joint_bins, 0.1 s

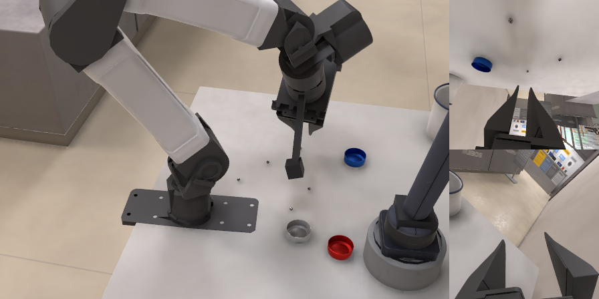R joints -56 -64 171 26 33 92, 271 -314 118, 91 14 -38, 38 -60 70, 75. L joints 61 -29 146 37 119 42, 211 141 51, 61 -11 -79, 20 98 2, 20. Camera -513 156 611, 76 12 -64, 14 -99 -2

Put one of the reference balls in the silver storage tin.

128 128 128 128 128 128 255 128 128 128 128 128 128 70
